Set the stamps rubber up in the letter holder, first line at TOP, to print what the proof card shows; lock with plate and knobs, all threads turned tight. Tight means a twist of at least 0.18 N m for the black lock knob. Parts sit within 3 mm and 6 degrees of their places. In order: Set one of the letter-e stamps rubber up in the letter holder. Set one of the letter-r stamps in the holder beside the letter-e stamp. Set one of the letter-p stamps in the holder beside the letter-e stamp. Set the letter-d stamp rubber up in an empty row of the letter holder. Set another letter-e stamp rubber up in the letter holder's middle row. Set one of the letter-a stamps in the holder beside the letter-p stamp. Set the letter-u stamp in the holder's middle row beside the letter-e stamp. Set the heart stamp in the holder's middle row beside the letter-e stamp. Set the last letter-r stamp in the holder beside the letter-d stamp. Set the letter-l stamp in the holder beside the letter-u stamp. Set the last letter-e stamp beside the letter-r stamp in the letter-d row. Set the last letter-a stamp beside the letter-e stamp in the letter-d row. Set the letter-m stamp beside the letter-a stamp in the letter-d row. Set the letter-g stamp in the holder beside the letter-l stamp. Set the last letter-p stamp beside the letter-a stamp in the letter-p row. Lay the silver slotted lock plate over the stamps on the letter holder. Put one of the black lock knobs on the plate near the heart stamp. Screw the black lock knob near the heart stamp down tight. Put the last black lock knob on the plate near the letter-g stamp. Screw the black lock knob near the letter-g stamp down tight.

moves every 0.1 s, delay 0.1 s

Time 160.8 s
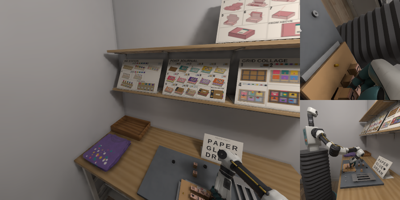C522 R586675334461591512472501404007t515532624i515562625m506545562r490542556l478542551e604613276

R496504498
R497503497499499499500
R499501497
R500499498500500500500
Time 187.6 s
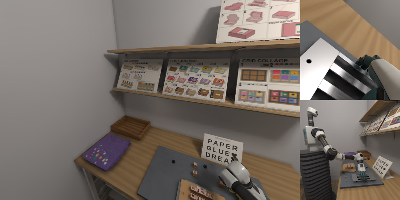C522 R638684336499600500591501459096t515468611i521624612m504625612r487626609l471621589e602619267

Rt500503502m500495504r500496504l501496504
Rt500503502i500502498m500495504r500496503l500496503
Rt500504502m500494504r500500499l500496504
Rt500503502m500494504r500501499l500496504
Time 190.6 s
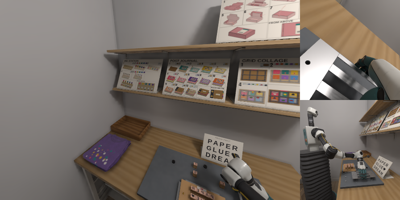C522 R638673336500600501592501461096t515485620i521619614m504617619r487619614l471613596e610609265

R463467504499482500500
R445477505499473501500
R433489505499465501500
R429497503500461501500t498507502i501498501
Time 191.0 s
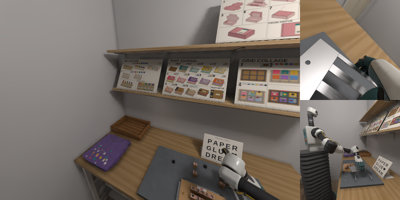C522 R617664337500600500600500497096t515485620i521619614m504617619r487619614l471613596e615601261

R431499501500460501500
R436499498500461500500
R440499495500461500500
R444502491500461501500
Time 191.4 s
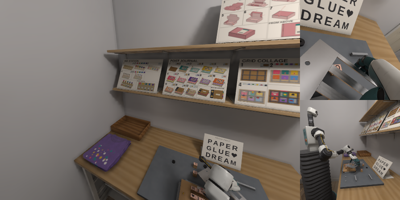C522 R590664336500600499584501554096t514485620i521619614m504617619r487619614l471613596e602622249

R448505488500461501500
R455512487500465500500
R466521488500473500500
R478523491500482501500
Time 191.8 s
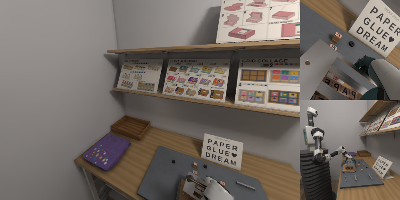C522 R571669331501600499548501588096t514485620i522619614m504617619r487619614l471613596e590631236

R490518495500491501500
R496511499
hold
hold
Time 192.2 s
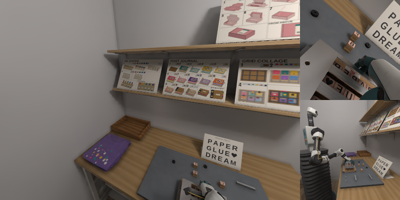C522 R569675329500600499540501591096t514485620i522619614m504617619r487619614l471613596e586633232

hold
Rt500506502i499498501r500498501l500499501
hold
hold
R500499500
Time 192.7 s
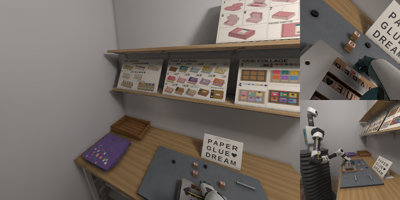C522 R569675329500600499541501591096t515485620i521619614m504616619r487618615l471612597e587633232

hold
hold
R498498501
hold
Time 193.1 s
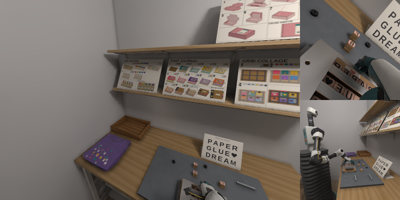C522 R569675329500600499541501591096t515485620i521619614m504616619r487618615l471612597e587632232

hold
R500500500501499502500
R501503499502498505500
R501504498502499504500
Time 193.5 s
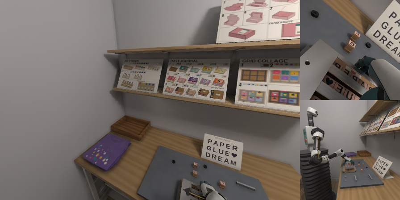C522 R570676329496600500539501592096t515485620i521619614m504616619r487618615l471612597e592629231

R499503499
R497502501
R495501502500500499500
R496502502499500497500
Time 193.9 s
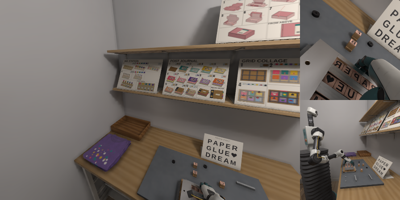C522 R569677329495600501539501592096t515485620i521619614m504616619r487618615l471612597e590630230

R498502502498500497500
R499502501498500497500
R500503500
R499504500500500499500
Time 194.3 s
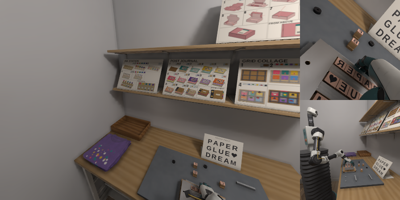C522 R569679329499600499539501592096t515485620i521619614m504616619r487618615l471612597e586633230

R499504500
R499498500
R499498500t499507502i501498501m501496501
hold
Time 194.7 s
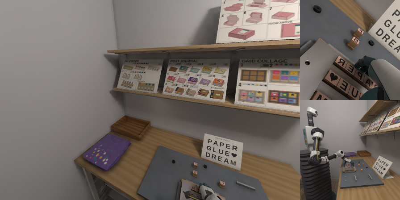C521 R569680329499600500539501592096t515484620i521619614m504616619r487618615l471612597e585633230

hold
hold
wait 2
Rt499503501i500499501m500498501r500499500
Rt500499500i500501500m500501500r500501500
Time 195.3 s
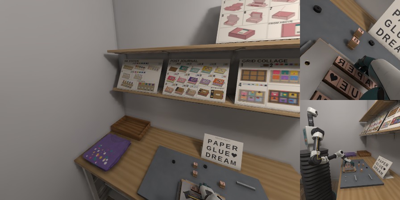C522 R569680329499600499539501592096t515484620i521619614m504616619r487618615l471612597e585633230

R499498501t503497499i500503498m500503498r500503498l500502498
Rt500496498i500505496m500504496r500505497l500504496
Rt505490495i500505496m500507494r500505495l499508493
Rt501490495i500502499m500505496r500504497
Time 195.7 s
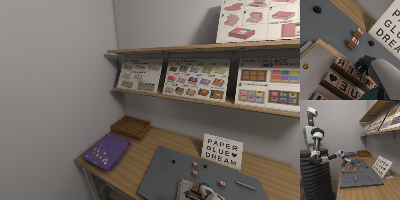C522 R569679329499600499539501592096t516479618i521624611m504621615r487623612l471616593e586633230

Rt498492495i500499502r500502498
Rt497495497i500499502l500502498
R499499501t498497498
hold
R499499502
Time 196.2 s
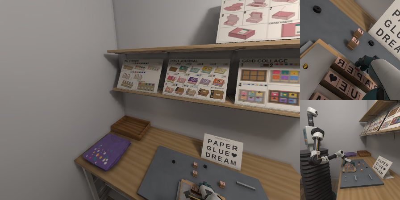C522 R569679329499600499539501592096t515470613i521623613m504624613r487625610l471621589e586633230

hold
hold
hold
R499497501
R499493501
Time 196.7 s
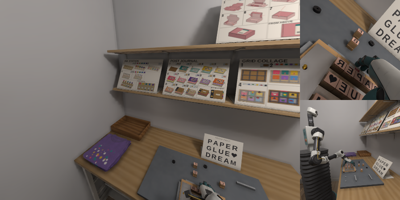C522 R570679330499600499539501592096t515470613i521623613m504624613r487625610l471621589e586633231

R498486500
R498479500
R499477501
R499479501
